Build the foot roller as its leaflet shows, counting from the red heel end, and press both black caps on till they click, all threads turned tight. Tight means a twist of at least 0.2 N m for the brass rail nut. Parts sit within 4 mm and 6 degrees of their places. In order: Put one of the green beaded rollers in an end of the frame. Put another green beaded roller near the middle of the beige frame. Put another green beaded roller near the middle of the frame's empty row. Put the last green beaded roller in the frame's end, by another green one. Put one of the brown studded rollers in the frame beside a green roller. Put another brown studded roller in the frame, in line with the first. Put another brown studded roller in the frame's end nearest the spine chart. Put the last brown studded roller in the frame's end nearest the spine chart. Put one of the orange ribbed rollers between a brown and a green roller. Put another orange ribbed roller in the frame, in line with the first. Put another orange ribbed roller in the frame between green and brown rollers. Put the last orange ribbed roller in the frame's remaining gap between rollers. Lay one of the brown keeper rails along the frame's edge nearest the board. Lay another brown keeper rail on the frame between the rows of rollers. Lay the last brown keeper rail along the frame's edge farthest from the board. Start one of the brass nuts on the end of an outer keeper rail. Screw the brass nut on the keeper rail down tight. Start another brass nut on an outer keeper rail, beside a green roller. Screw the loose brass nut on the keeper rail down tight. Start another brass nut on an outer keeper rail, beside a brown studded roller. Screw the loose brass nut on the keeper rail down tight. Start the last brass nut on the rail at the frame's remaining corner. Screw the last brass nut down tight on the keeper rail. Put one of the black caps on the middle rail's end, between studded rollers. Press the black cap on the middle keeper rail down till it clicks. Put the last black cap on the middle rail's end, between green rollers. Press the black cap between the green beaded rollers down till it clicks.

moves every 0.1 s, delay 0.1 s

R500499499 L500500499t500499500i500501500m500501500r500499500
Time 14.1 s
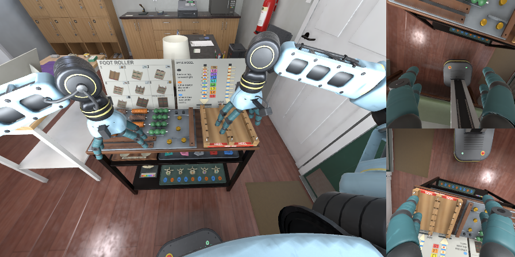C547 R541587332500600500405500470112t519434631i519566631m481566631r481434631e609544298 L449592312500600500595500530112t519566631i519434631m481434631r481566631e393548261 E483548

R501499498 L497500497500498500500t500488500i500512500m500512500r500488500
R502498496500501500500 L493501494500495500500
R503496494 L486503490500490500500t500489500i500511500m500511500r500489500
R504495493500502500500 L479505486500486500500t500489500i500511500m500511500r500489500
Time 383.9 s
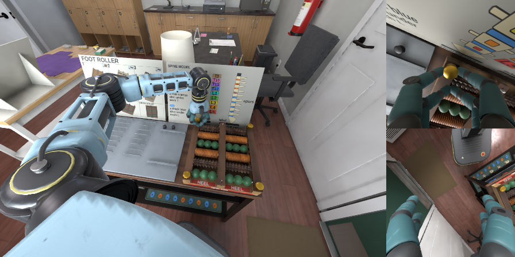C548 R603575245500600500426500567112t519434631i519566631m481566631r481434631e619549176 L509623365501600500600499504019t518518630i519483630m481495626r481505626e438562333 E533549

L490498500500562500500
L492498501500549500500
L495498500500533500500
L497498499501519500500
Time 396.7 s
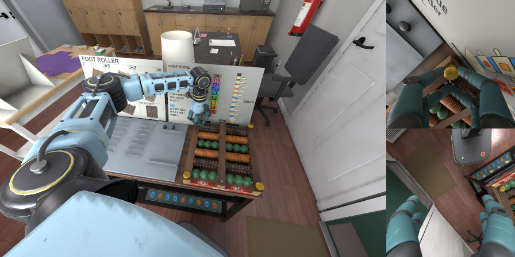C548 R603575246500600500426500567112t519434631i519566631m481566631r481434631e619549176 L511623366501600499583500556018t520518630i519484630m481494626r481504626e441562333 E533549

hold
L502498496501504500500t499474488i501539475r500475482
hold
hold
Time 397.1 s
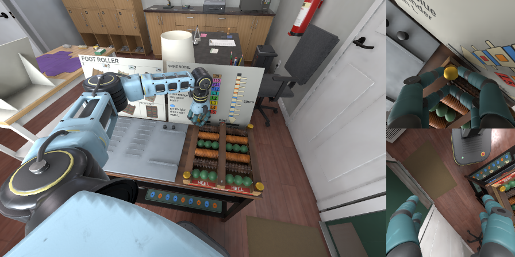C548 R603575245500600500426500567112t519434631i519566631m481566631r481434631e619549176 L511623366500600500586500551018t519518630i519484631m481494626r481504626e441562333 E533549

hold
L501498496500511500500t499475488i501538475m500525483r500476483
L499498495500523500500i501538476m500524484
L497498494500538500500t499476489i501537476
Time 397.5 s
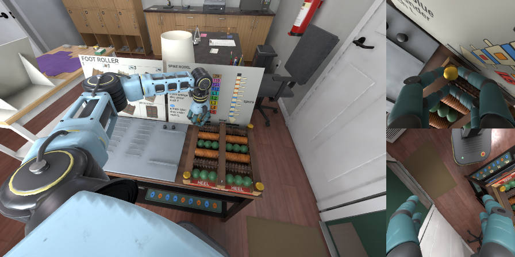C548 R603575245500600500426500567112t519434631i519566631m481566631r481434631e619549176 L510623366500600500593500537018t519518630i519484631m481494626r481504626e441562333 E533549

L495498495500549500500i501537476
L493498496500556500500i501538476
L492498497500559500500
L492498498500559500500
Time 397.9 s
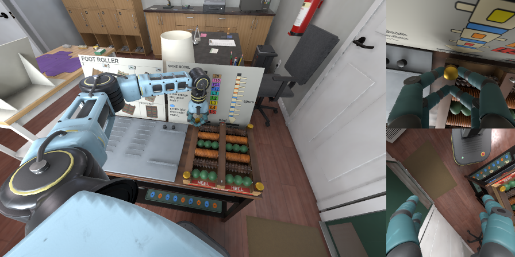C548 R603575245500600500426500567112t519434631i519566631m481566631r481434631e619549176 L508623366500600500597500475018t519518630i519483631m481494626r481504626e439562333 E533549

L492498499500558500500
L493498500500550500500i501538476r500476484
L494498500500540500500i501538476
L496498499500527500500i501537476e499495500
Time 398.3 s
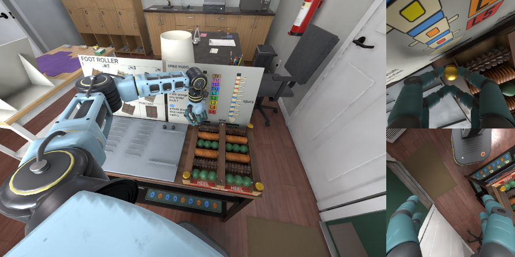C548 R603575245500600500426500567112t519434631i519566631m481566631r481434631e618549176 L506623367500600500572500431018t519518630i519483631m481494627r481504626e437562332 E533549

L497498498500516500500i501537477r500477484e500497500
L498498498500508500500t499478490i501537477m500523485
L498498497t499479491i501536478m500522486r500478485
Lt499480491i502535479m500521487r500479486
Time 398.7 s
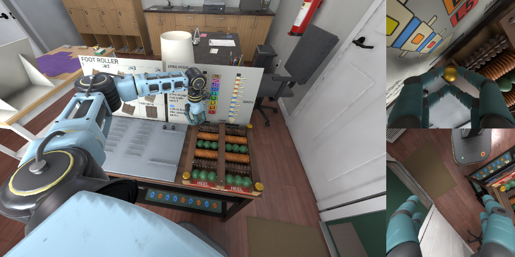C548 R603576245500600500426500567112t519434631i519566631m481566631r481434631e618549176 L505624367500600500562500421017t519517630i519483631m481494627r481504626e437561332 E533549

L498498497i502534479
Lt499481492i502534480m500520488r500480487
Li502534480
Lt499490496i501518492m500511494r500490494
Lt500499500i500500499m500501500r500500499
Lt500502500i500498500m500498500r500502500
Lt500504500i500497500m500496500r500503500
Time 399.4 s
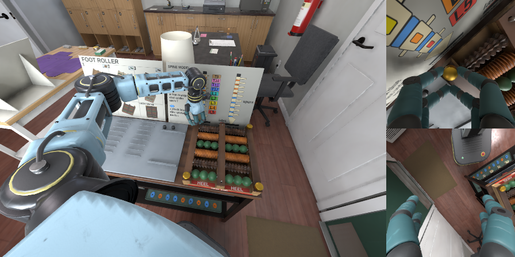C548 R603576245500600500426500567112t519434631i519566631m481566631r481434631e618549176 L505623367500600500562500421022t520519630i519480631m481492627r481506627e437561333 E533549

Lt500506500i500496500m500490501r500511502
Lt499507501i500496500m500488503r500514503
L500494500t499503501m500489503r500514503
L500483500m500492503r500510503
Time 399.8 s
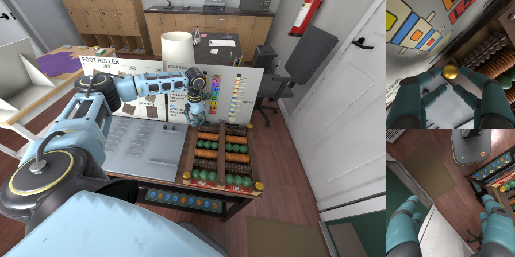C548 R603576246500600500426500567112t519434631i519566631m481566631r481434631e618549176 L505623367500600500561500421033t519525631i519476631m481481629r481518629e437561333 E533549

L495478499500492500500m500495502
L487479499500478500500r500504501
L479486500500463500500m500498500
L473492501500452500500
